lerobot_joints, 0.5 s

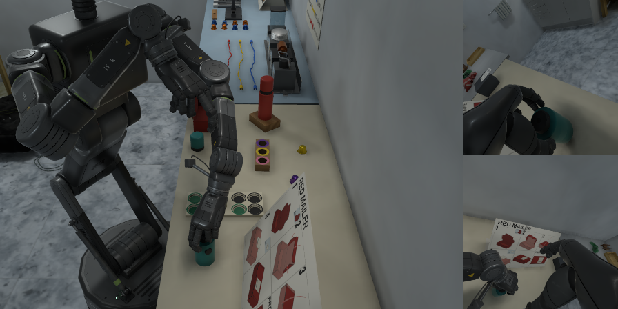R joints 89 29 -53 101 59 -110 56, 496 -125 1257, 0 0 -100, 100 0 0, 96, tips 15 -12 123, 24 105 124, 6 106 125, -10 40 66, -22 39 59. L joints 74 -6 -97 41 -71 44 135, 530 -146 889, 0 0 -100, -17 99 0, 58, tips 15 -12 124, 24 -85 126, 7 -85 125, -10 -40 66, -22 -39 60. Torso joints 382. Base. Camera 1050 -727 1778, -47 64 -61, 80 59 0
{"right_j1.pos": 89.3, "right_j2.pos": 28.7, "right_j3.pos": -52.6, "right_j4.pos": 101.0, "right_j5.pos": 59.3, "right_j6.pos": -110.2, "right_j7.pos": 55.8, "right_grip.pos": 100, "right_thumb_x.pos": 15.1, "right_thumb_y.pos": -12.3, "right_thumb_z.pos": 123.0, "right_index_x.pos": 23.8, "right_index_y.pos": 105.4, "right_index_z.pos": 124.3, "right_middle_x.pos": 6.2, "right_middle_y.pos": 106.3, "right_middle_z.pos": 125.3, "right_ring_x.pos": -9.8, "right_ring_y.pos": 40.0, "right_ring_z.pos": 66.1, "right_little_x.pos": -21.6, "right_little_y.pos": 38.7, "right_little_z.pos": 59.4, "left_j1.pos": 73.7, "left_j2.pos": -6.0, "left_j3.pos": -97.3, "left_j4.pos": 41.4, "left_j5.pos": -70.6, "left_j6.pos": 44.1, "left_j7.pos": 135.1, "left_grip.pos": 61, "left_thumb_x.pos": 15.1, "left_thumb_y.pos": -11.5, "left_thumb_z.pos": 124.3, "left_index_x.pos": 23.5, "left_index_y.pos": -85.2, "left_index_z.pos": 125.5, "left_middle_x.pos": 6.5, "left_middle_y.pos": -84.7, "left_middle_z.pos": 125.3, "left_ring_x.pos": -10.0, "left_ring_y.pos": -40.2, "left_ring_z.pos": 66.1, "left_little_x.pos": -21.5, "left_little_y.pos": -38.9, "left_little_z.pos": 59.7, "t1.pos": 382.2, "forward.pos": 0.0, "left.pos": 0.0, "turn_left.pos": 0.0}

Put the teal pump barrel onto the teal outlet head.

{"right_j1.pos": 89.4, "right_j2.pos": 28.7, "right_j3.pos": -52.6, "right_j4.pos": 101.0, "right_j5.pos": 59.3, "right_j6.pos": -110.2, "right_j7.pos": 55.8, "right_grip.pos": 100, "right_thumb_x.pos": 14.9, "right_thumb_y.pos": -12.0, "right_thumb_z.pos": 123.1, "right_index_x.pos": 23.1, "right_index_y.pos": 105.6, "right_index_z.pos": 124.3, "right_middle_x.pos": 5.9, "right_middle_y.pos": 106.3, "right_middle_z.pos": 125.3, "right_ring_x.pos": -9.8, "right_ring_y.pos": 40.1, "right_ring_z.pos": 66.0, "right_little_x.pos": -21.5, "right_little_y.pos": 38.6, "right_little_z.pos": 59.3, "left_j1.pos": 73.5, "left_j2.pos": -6.1, "left_j3.pos": -97.3, "left_j4.pos": 41.0, "left_j5.pos": -70.6, "left_j6.pos": 44.0, "left_j7.pos": 134.8, "left_grip.pos": 36, "left_thumb_x.pos": 19.4, "left_thumb_y.pos": -57.3, "left_thumb_z.pos": 110.3, "left_index_x.pos": 21.6, "left_index_y.pos": -62.4, "left_index_z.pos": 122.6, "left_middle_x.pos": 5.6, "left_middle_y.pos": -61.4, "left_middle_z.pos": 119.3, "left_ring_x.pos": -10.0, "left_ring_y.pos": -40.2, "left_ring_z.pos": 63.1, "left_little_x.pos": -20.5, "left_little_y.pos": -38.9, "left_little_z.pos": 56.7, "t1.pos": 382.2, "forward.pos": 0.0, "left.pos": 0.1, "turn_left.pos": 0.0}
